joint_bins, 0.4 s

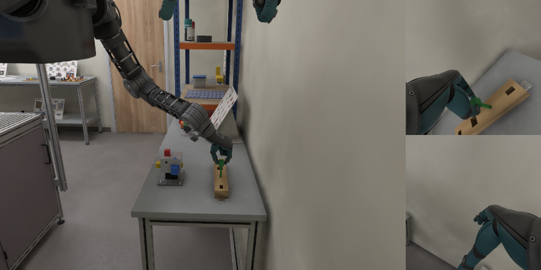R joints 27 120 -17 125 102 -51 29, 438 -411 588, 0 0 -100, 100 0 0, 96, tips 15 -12 123, 21 106 124, 4 106 125, -13 107 122. L joints 14 29 -49 95 -9 -68 50, 486 188 103, 0 26 -97, -100 0 0, 6, tips 15 -31 124, 15 -61 126, 6 -44 68, -10 -40 59. Torso joints 625. Base. Camera 432 -763 557, -2 94 -34, 100 3 1

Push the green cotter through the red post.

128 128 128 128 128 128 128 255 128 128 128 128 128 128 128 128 128 128 128 128 129 132 132 142 136 117 122 0 128 128 128 128 128 128 128 128 126 128 127 127 128 128 128 128
